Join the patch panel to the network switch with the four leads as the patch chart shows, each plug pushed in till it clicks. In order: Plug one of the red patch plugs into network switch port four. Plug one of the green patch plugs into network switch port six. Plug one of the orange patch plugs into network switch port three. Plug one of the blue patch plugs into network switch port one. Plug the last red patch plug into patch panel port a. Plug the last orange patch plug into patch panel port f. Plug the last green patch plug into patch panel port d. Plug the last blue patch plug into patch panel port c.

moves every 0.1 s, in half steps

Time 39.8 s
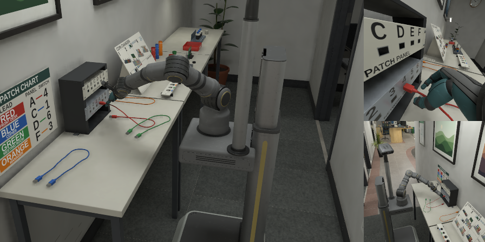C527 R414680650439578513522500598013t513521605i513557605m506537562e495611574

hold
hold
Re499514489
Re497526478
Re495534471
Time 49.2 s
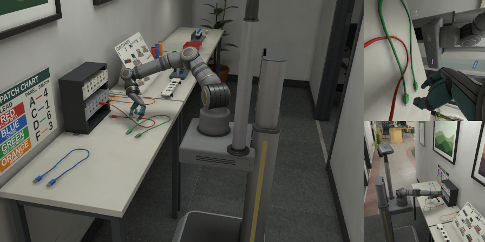C527 R447690630469576443587500451014t513521605i513559605m506537562e511627662

R481532462511508496500e488528506
R477546451513510493500e482540506
R478548454512508494500
R482546468508506496500
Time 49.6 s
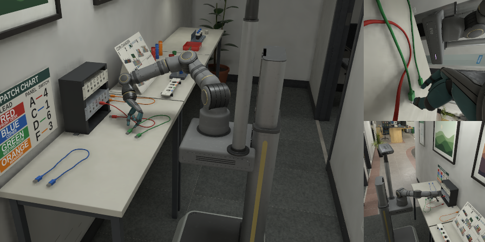C527 R444696624469581450585500447014t513521605i513559605m506537562e509633662

R487542477
R493528489
hold
hold
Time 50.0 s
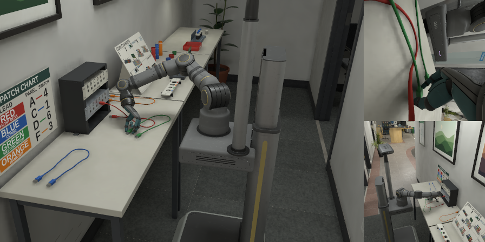C527 R442702621469582452584500446014t512521605i513559605m506537562e506635662

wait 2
Rt501506500i500496500
hold
Ri500495500
Rt500506500i500495500
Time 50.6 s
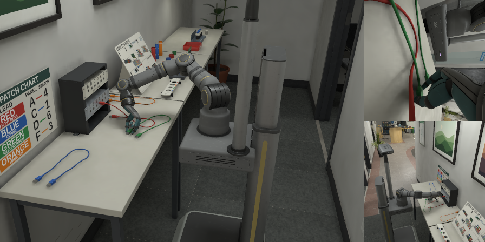C527 R442702621469582452584501446009t512525605i513556605m506537562e506635662

R502502501t500506500i500495500
Rt501506500i501494500
Rt501506500i501494500
Rt501505498i501495498
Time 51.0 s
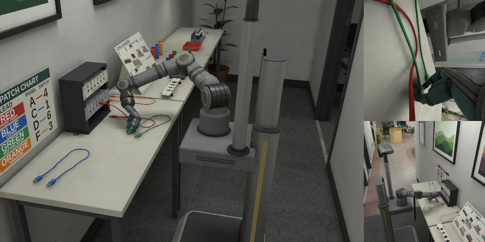C527 R443702621469582451584500446003t512529605i513553606m506537562e507635662

R499502502t502511496i502489496m500500498
Rt502516493i503484493m500500497
Rt502516493i503482493
Rt502516494m500500497
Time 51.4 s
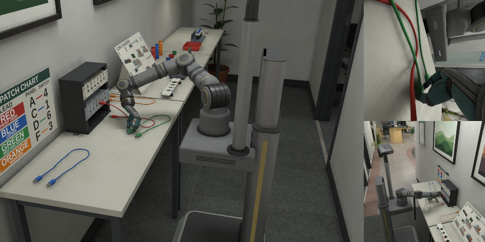C527 R443702621469582451584500446001t512531604i513552605m506537560e507635662

Ri503483494
Rm500500497
hold
hold
Rm500500498
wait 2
Rm500500498
hold
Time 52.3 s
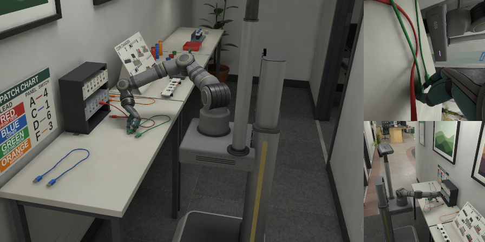C527 R443702621469582452584500446001t513531604i513552605m506537554e507635662

hold
R512488520500502500500
R524468537500508500500
R536434549499524502500t501513496i503485495m500501499
R536406549499542502500t500508498i501490497
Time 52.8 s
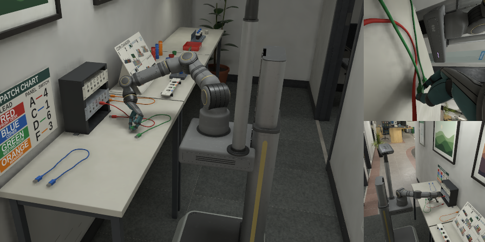C527 R445697626467582453582500443001t512531604i513552605m506537553e512632663

R524392544496556502500t501507498i501492498
R507394549496564502500t501509497i501490497
R484416569495566503500t502511496i502489496
R465438595496566505500t502513495i502487495
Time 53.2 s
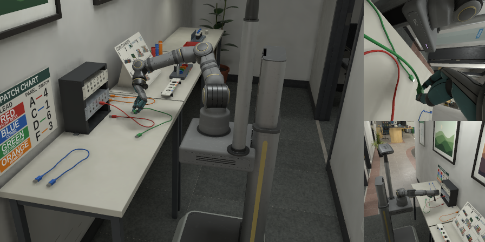C527 R447680635451580466557500418002t512530605i513552605m506538552e528621664

R452458615496566505500t502514495i502486495
R446468623498566503500t502516494i502485494
R435478614499566504500t502514495i502486495
R422488602499566504500t502516494i502485494
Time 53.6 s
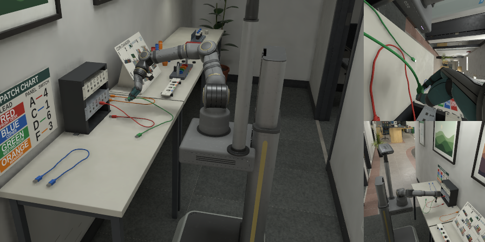C527 R438674655440579486523500403002t512530604i513551605m506538552e531620664

R409506573501562506500t503517494i503484494
R400520549499556504500
R409534525502548504500
R425540514502540504500
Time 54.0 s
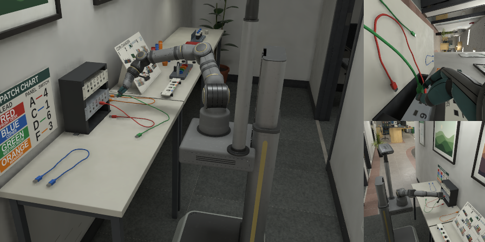C527 R423676666437577506489499401001t512530604i514551605m506538552e525623664

R454530507503526502500
R478518503502514501500
hold
Rt502512496i501489496
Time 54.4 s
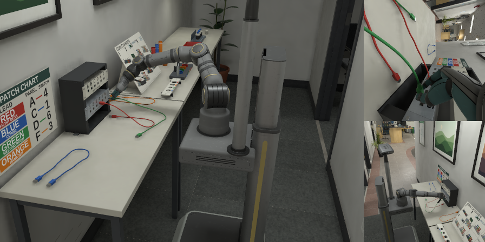C527 R417680667437577515478500403001t512530604i514551605m506538552e522623664

Rt501507498i500493498
hold
Rt502508498m500500501
hold
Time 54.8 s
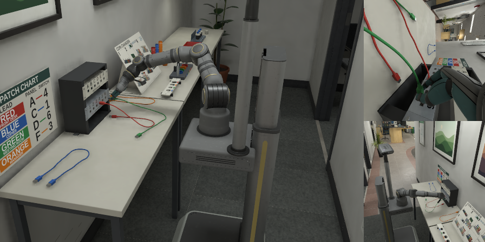C527 R417680667437577515477500403002t512530605i513552605m506538553e523623664

hold
hold
R500500497
hold
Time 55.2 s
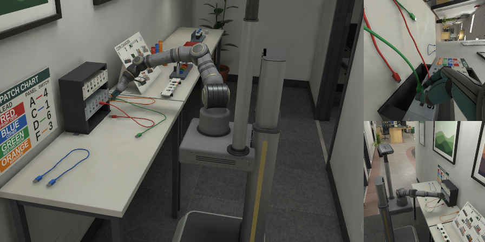C527 R417680667437577515478500403002t513530605i513552605m506538553e523623664

hold
hold
R490498503
R482498504
R475498506
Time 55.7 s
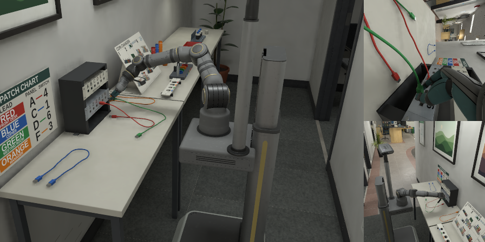C527 R416680667437577515478500403002t513530605i513552605m506538553e521624664

R475498506
R477498507t500508498
R479498504
hold
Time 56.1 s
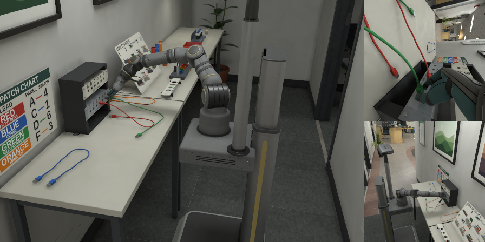C527 R412679668438577514478500403002t513530605i513552605m506538553e518625663

R490500503t500510496i502490497
Rt499508497i501492498
Rt499509497i501491497
Rt499510497i501489497
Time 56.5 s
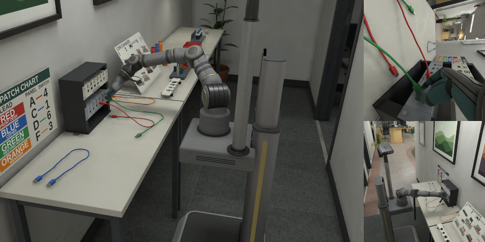C527 R412679668438577514478500403002t513530605i513552605m506538553e517626663

Rt500512496i502487496
Rt500513495i502486495m500500499
Rt500515494i503485494
Rt500516494i503483494
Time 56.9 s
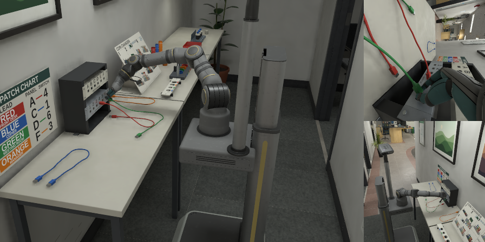C527 R411679668437577514478500403001t513530604i513551605m506538552e517626663

Ri503484494
hold
R500500500
R512500497
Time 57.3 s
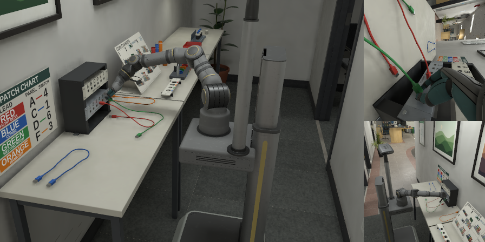C527 R412680668437577515478500403001t513530604i514551605m506538552e517626663

R523500493
R523500493t501514495i501486495
R515498497t501509497i500491497
Rt502507498i500492498
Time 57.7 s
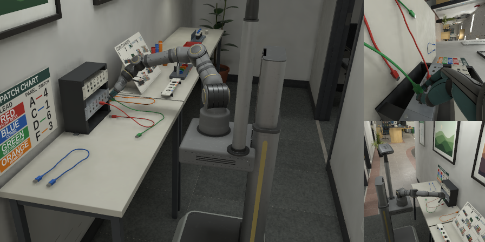C527 R415680667437577515477500403002t511530604i513552605m506538552e520624663

Rm500500501
hold
hold
hold
R497500500494498488500
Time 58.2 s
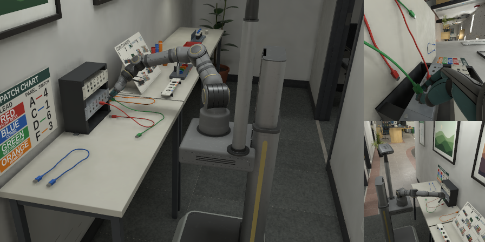C527 R415679667437577515478500403002t512530605i513552606m506538553e520624663

R497500500491498475500
R496498502489498463500
R495498503489500456500
R495498503492502458500
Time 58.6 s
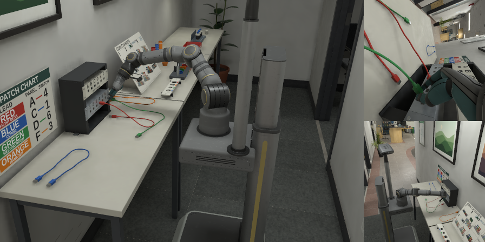C527 R415680668451587509478498402002t512530605i513552606m506538553e512625661

R496500502496502463500
R497500500497502478500
R500500500499500489500
hold
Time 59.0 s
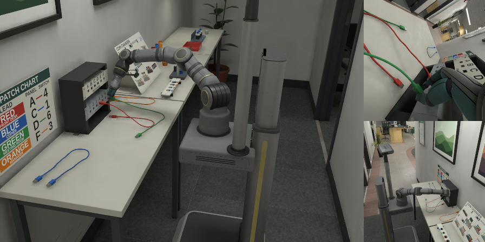C527 R415680668466594507477500403002t512530605i513552606m506538553e504627657

hold
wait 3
R490498503
R483498505
R478498505
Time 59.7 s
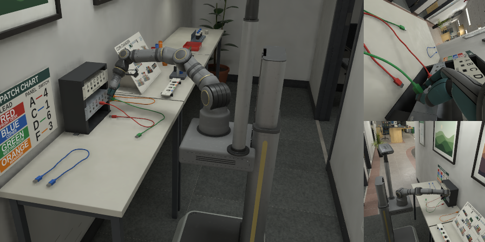C527 R414680668466594507478500402002t512530605i513552606m506538553e502628657

R479498504
R483498502
R485496503
hold
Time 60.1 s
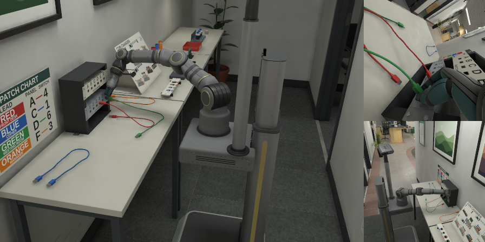C527 R411680669467594507478500402002t513529605i513551606m506538553e498631655

Rt500509497
Rt500511496i502490496
Rt499512496i502488496
Rt499514495i502487495
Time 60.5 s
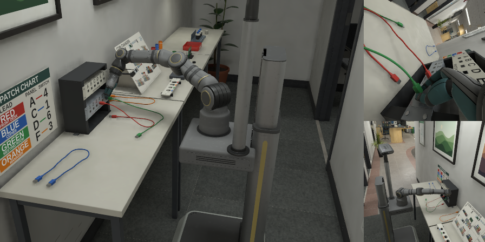C527 R410679669467594507478500402002t513530605i513551605m506538553e498632655

Rt500515495i502485495
Rt500517494i503484494
Rm499500499
hold
hold
